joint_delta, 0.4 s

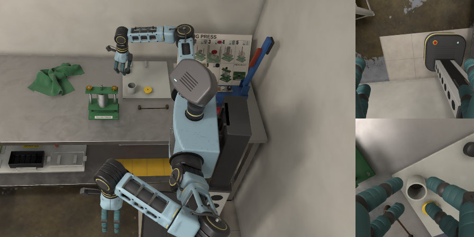R joints 44 96 -54 94 95 -80 109, 374 -544 154, -1 1 -100, -35 -94 -1, 26, tips 18 -21 131, 19 21 131, -19 21 131, -19 -21 131. L joints 27 122 1 124 -49 97 -61, 303 341 391, 0 0 -100, -1 -100 0, 112, tips 19 66 131, 19 -66 131, -19 -66 131, -19 66 131. Torso joints 721. Base. Camera 203 808 1450, -7 -63 -78, -99 -1 10

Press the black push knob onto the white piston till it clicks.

R463381468183496570271501t500500500i500500500m500501500r500499500 B500500500
